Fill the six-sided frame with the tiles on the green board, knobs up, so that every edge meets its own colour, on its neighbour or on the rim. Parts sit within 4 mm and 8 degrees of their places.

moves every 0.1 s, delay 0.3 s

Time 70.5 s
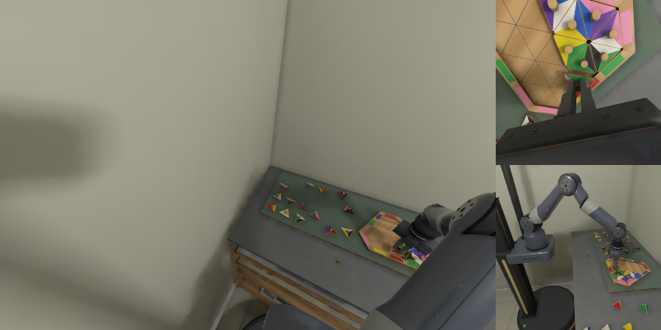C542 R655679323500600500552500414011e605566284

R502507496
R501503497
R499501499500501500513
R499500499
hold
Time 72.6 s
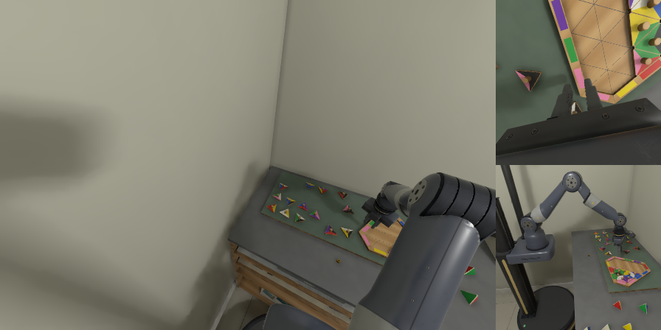C542 R637676352511599506554500416024e591565296

R467500548504498495500
R467502548504498496500
R467502550504499496500
R467503550503499495500
R467504549503498495500
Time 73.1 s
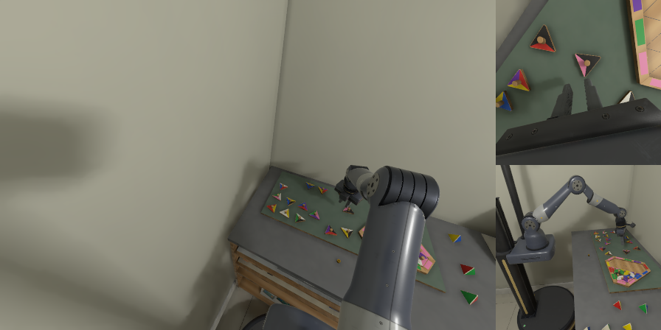C542 R619675379519597512556500417024e579571308

R468504546504498495500
R472504540504499496500
R477504533504499497500
R484504524503499497500
R490503514502499498500
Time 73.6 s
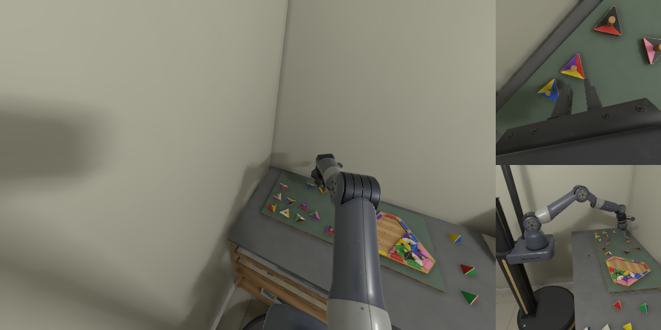C542 R601677407527595518558499418024e568587320

R496502506
hold
hold
hold
hold
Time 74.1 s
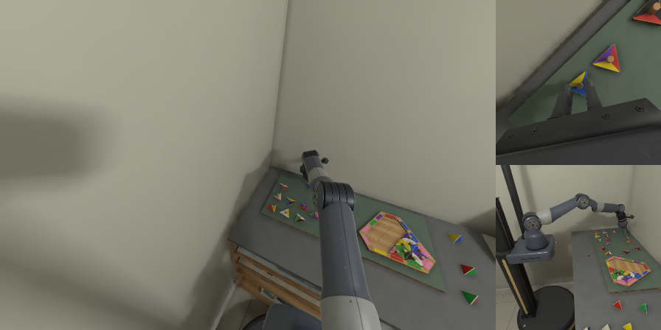C542 R593679418531593522559500419024e562600325

hold
R501498498
hold
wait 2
R501505499
R501510499
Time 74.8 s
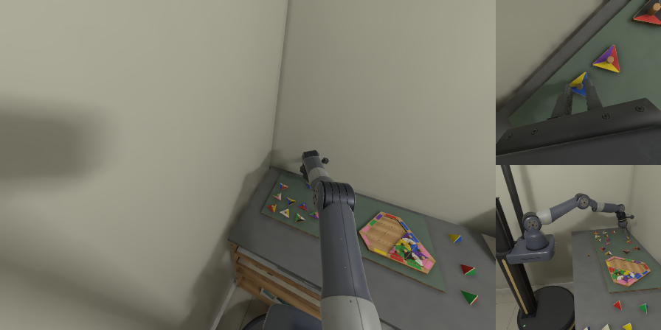C542 R593679418531593522559500419024e562599325

R500511499
R500507499500500500495
R500505499
R500504498500500500480
hold
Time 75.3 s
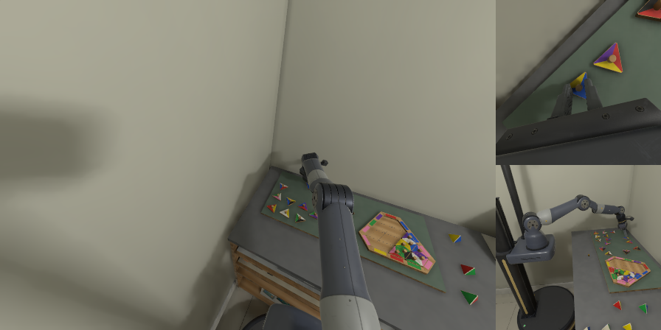C542 R593683418531593522559500419024e562602326

hold
hold
R501498499
R501492499
R501484498
R505480495501497500500
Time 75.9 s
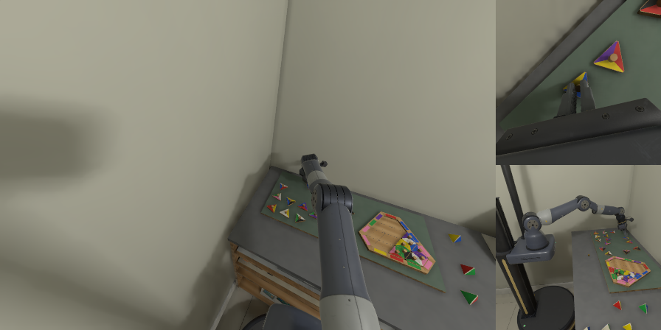C542 R593684418531593522559500419010e562603326

R512481491501494500500
R522483483500491500500
R531486476500488500500
R542489468500485501500
R549491462500483501500
